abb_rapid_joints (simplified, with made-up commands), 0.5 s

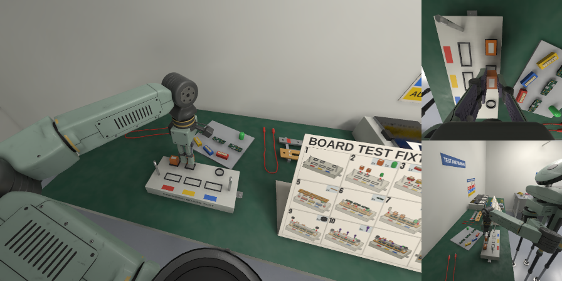R joints -70 105 78 120 72 92 55, 627 51 96, 1 0 -100, 96 -29 1, 19. Torso joints 618. Base. Head -3 43. Camera 239 -4 533, 73 -4 -69, -5 -100 0
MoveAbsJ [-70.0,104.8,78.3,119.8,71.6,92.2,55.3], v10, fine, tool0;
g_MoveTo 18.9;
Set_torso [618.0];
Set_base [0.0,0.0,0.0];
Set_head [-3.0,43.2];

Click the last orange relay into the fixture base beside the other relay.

MoveAbsJ [-69.9,104.1,79.7,120.3,72.6,91.5,55.1], v30, fine, tool0;
g_MoveTo 0.2;
